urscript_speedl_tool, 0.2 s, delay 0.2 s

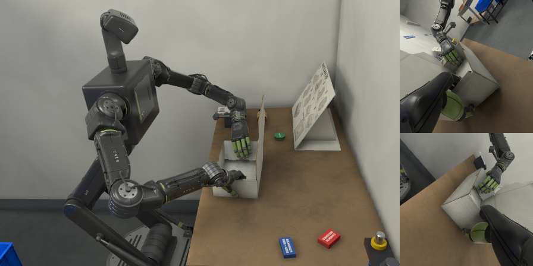R 41 864 1071, 36 93 0, 18 -7 98, 6, tips 15 50 123, 20 70 125, 4 70 125, -12 70 122, -27 70 109. L 92 852 1329, 23 95 -23, 26 17 95, 35, tips 16 -25 124, 21 -73 125, 4 -77 125, -12 -78 122, -27 -74 109. Base. Camera 884, -5 48 88, 99 11 0

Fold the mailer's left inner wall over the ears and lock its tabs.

speedl(in_tool([0.000, 0.000, 0.000, 0.00, 0.00, 0.00]), a=5) # right
rq_move(255) # right
set_thumb([0.000, 0.000, 0.000]) # right
set_index([0.000, 0.000, 0.000]) # right
set_middle([0.000, 0.000, 0.000]) # right
set_ring([0.001, -0.006, -0.004]) # right
set_little([0.000, 0.000, 0.000]) # right
speedl(in_tool([0.003, 0.011, 0.004, 0.01, -0.05, 0.01]), a=5) # left
rq_move(220) # left
set_thumb([-0.001, -0.016, -0.008]) # left
set_index([0.000, 0.016, -0.005]) # left
set_middle([0.000, 0.010, -0.003]) # left
set_ring([0.000, 0.007, -0.005]) # left
set_little([0.000, 0.011, 0.000]) # left
set_base([0.000, 0.000, 0.00])
